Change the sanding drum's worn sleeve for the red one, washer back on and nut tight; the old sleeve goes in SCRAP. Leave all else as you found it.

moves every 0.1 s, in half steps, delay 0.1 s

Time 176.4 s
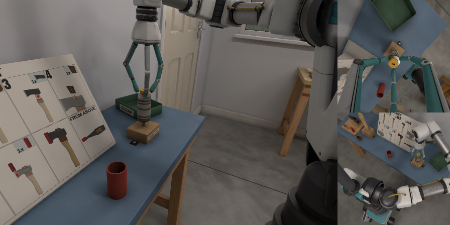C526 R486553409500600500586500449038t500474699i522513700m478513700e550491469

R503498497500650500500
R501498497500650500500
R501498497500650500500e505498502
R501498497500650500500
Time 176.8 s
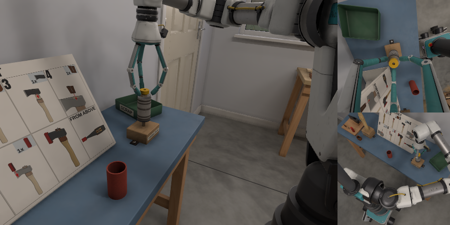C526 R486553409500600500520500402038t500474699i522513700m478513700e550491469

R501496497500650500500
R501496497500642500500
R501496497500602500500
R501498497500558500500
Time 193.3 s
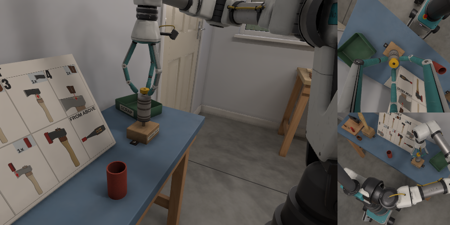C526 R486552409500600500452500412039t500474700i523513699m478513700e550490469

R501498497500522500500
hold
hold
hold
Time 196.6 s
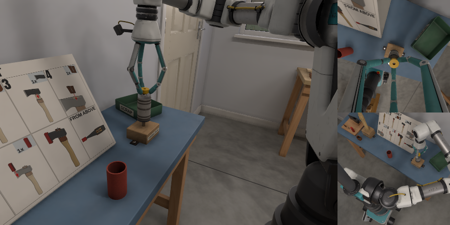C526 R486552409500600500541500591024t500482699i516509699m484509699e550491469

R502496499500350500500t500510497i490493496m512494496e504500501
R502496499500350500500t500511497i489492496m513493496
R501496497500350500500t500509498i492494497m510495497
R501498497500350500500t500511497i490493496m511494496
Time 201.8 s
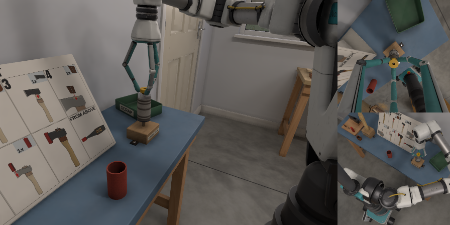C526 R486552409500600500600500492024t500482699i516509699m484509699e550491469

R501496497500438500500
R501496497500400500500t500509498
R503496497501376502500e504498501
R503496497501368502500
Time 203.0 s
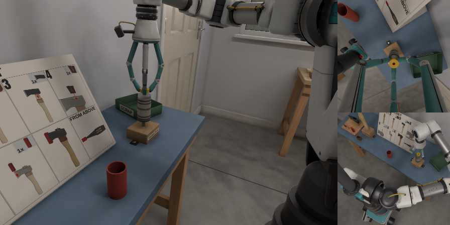C526 R486552409500600500473500596024t500482700i516510699m484509700e550491469

R501494497500366500500
R501494497500364500500t500509497i490493496m511493496
R501492497500364500500t500510497i488492496m512492496e505498502
R501494497500386500500t500511497i487492495m514491495e505496502
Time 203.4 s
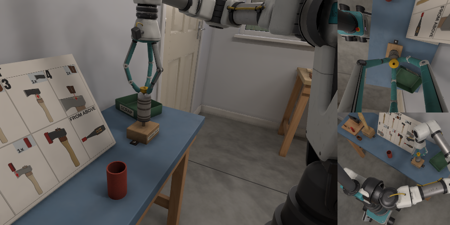C526 R486552409500600500415500552024t500482699i517509699m484510700e550491469

R501494497500428500500t500512497i486491495
R501496497500466500500
Rt500510497i488493496m512491495
Rt500508497i490494496m510493496
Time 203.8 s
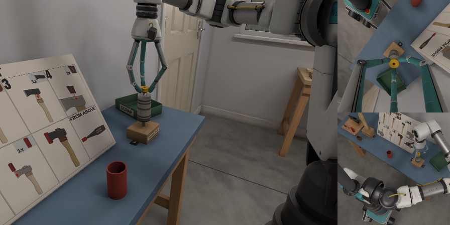C526 R486551409500600499403500523024t500482699i516509699m484510700e550491469

R501498497
R501496497t500508498
R501488497500510500500i490494497
R504480499500520500500
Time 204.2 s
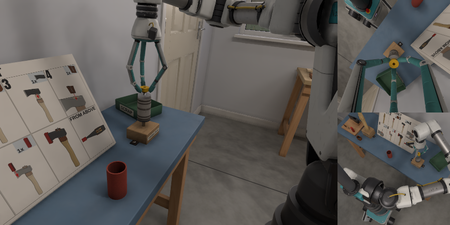C526 R486551409500600499403500524024t500482699i516510699m484510700e550491469

R516474509502528499500
R534476524502530499500
R562494548502530499500
R584518568501530502500
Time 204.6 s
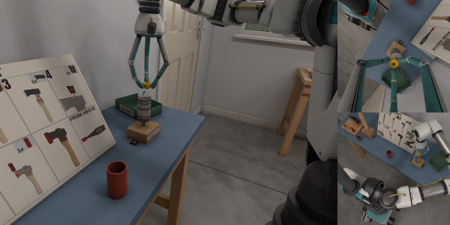C526 R490548412500600500408500539024t500482700i516510699m484510700e555489471

R593552577500532500500
R590578574500532500500
R578604564499532498500
R565620551500530500500
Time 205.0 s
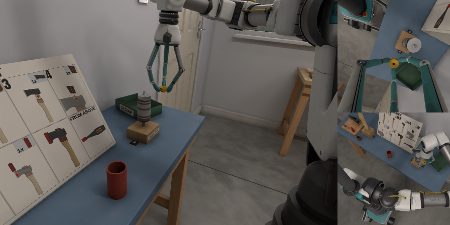C526 R504559425500600500416500554024t500482700i516510699m484510700e576493476

R549630538500530500500
R537632525502530499500
R524622515502532499500t500510497i489493496m512492496
R513606508500532500500t500511497i487492496m513491496e513518500
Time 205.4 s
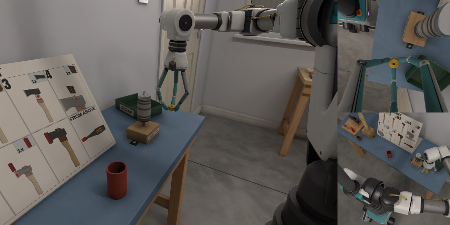C526 R511580430501600500426500568024t500482699i516510699m484510700e585498477

R507580502500532500500t500512496i486491495m514490494
R504556499501530502500
R501532497t500510497i489493496m513492495
R502514499501512502500t500508498i491494497m510493497
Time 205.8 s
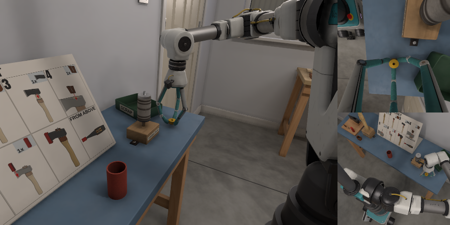C526 R512591431500600500439500579024t500482699i516509699m484509699e585500477

hold
hold
Rm511493496
hold
Rt500504499i495497498m505496498
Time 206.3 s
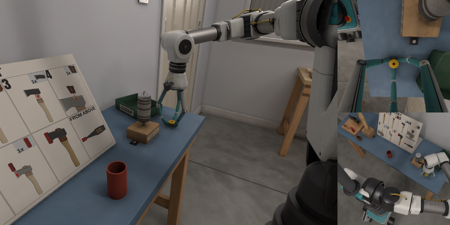C526 R512592431500600500440500580024t500482700i516510699m483509700e585500477

Rt500501500i499500500m500500501
Rt500499500i501500500m499500500
Rt500498500i501501500m499501500
R501498497t500498500i502501500m498501500
Rt500497500i502501500m498501500
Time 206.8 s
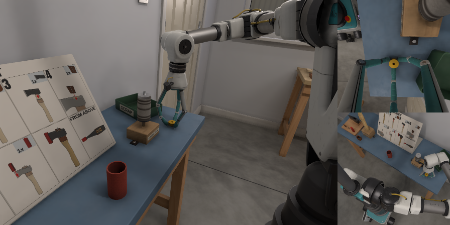C526 R512592431500600500440500580029t500479700i518511699m482510700e585500477

Rt500492500i507504500m493504500
Rt500488500i511506500m490506500
Ri509505500
Rm496503499
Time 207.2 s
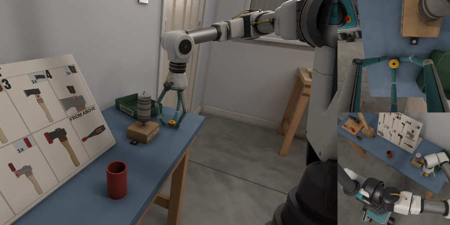C526 R512592431500600500440500580051t500468700i528516700m472516700e585500477

hold
hold
R501488497
R501474497
R499444496
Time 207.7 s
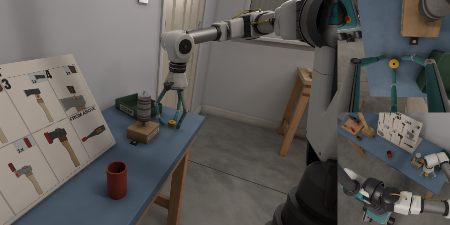C526 R512591431500600500440500580054t500467700i529517700m471517699e585499477

R495410493
R488380485
R479362476
R465358466
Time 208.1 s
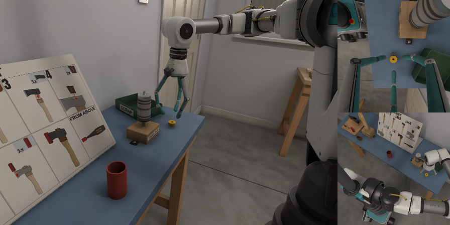C526 R510575429499600500440500580054t500467700i529517700m471517699e585496477

R450362454e426470495
R437374444
R425388431
R418410425
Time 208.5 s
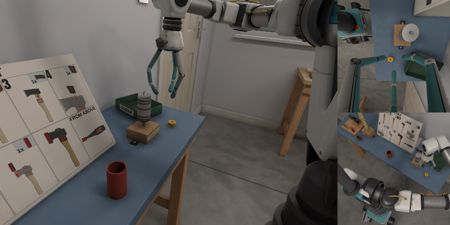C526 R502556423500600500440500580054t500467700i529517700m471517699e575493476

R416438426
R428472434
R445506447
R464532466
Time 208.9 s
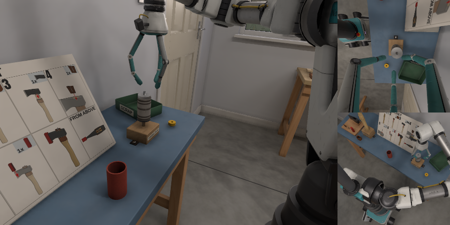C526 R489547411500600500440500580054t500467700i529517700m471517699e552490470

R483546481
R493544492
R501536496
R501524497
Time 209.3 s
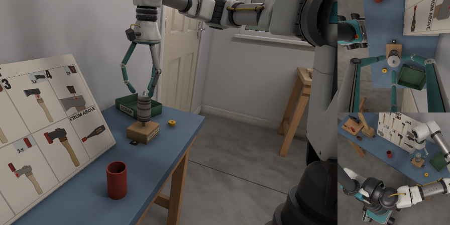C526 R486554409500600500440500580054t500467700i529517700m471517699e550493469

R501512497
R501504497
hold
hold
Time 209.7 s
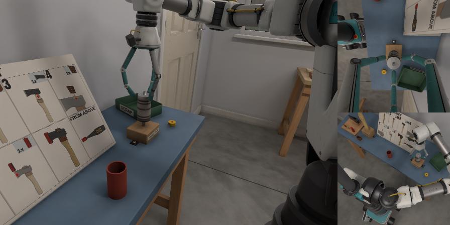C526 R486556409500600500440500580054t500467700i529517700m471517699e550494469

hold
Rt500506500i496497500m504497500
hold
Rt500506500i496497500
Rt500506500i495497500m504498500
Rt500506500i495498500m504498500
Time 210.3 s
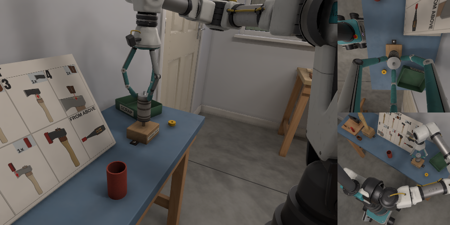C526 R486556409500600500440500580044t500473700i525514700m475514699e550494469

Rt500506500i495498500m504498500
Rt500503499i496498499m503498499
Rt500507497i491495497m508495497
Rt500511496i486491495m514492496
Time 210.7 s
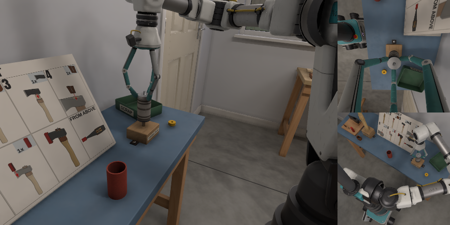C526 R486556409500600500440500580038t500476700i522513700m477513699e550494469

Rt500512496i486491495m514492496
R501492497m514493496
R501480497
R501468497
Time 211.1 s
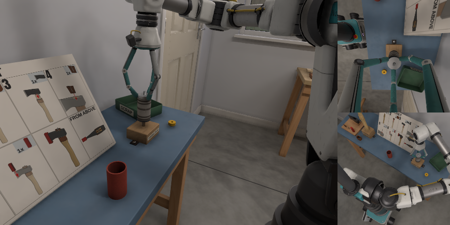C526 R486556409500600500440500580036t500477699i522513699m477512699e550493469

R501458497e503480503
R508456504
R517456513
R539472531
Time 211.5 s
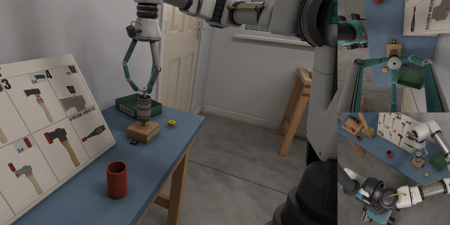C526 R487550409500600500440500580036t500478699i522513699m478513699e551490470

R564494549
R581526567
R590556574
R587584571
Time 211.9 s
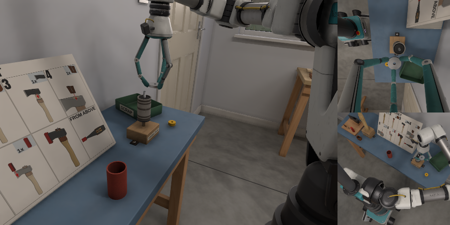C526 R498552419499600500440500580036t500478699i522513699m478513699e566491475

R580604563t500510498i485491495m515494496
R565618551
R549624538
R534622524
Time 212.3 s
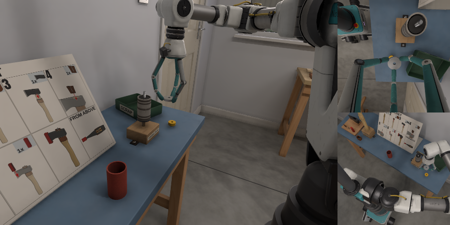C526 R509570429500600500440500580036t500478699i522513699m478514699e583495477

R522610513e525514499
R513590508e515514499
R507566502500500500500e504510499
R504542499
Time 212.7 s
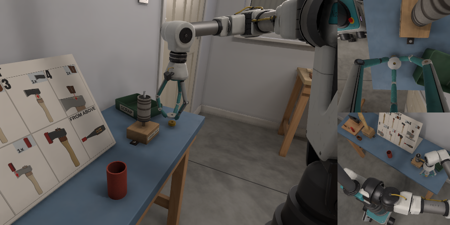C526 R512586431500600500440500580036t500478699i522513699m478514699e586498477

hold
hold
hold
Ri485492496m514492496
